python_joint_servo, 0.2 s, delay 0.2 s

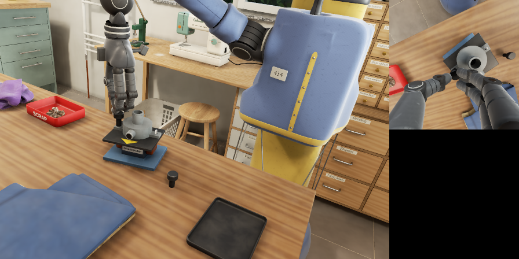R joints 132 40 -123 103 -80 30 77, 749 -295 952, -1 0 -100, 35 94 -1, 10, tips 0 -17 177, 15 15 178, -15 16 178. Torso joints 459. Camera 1272 257 1285, -77 -45 -46, -55 83 11
arm.servo_j([2.310, 0.696, -2.155, 1.796, -1.393, 0.515, 1.339])
arm.gripper.move(0.010)
arm.move_thumb(0.000, -0.017, 0.177)
arm.move_index(0.015, 0.015, 0.178)
arm.move_middle(-0.015, 0.016, 0.178)
torso.move(0.459)

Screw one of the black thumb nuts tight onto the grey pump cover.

arm.servo_j([2.344, 0.676, -2.214, 1.797, -1.345, 0.535, 0.552])
arm.move_middle(-0.015, 0.015, 0.178)
torso.move(0.460)
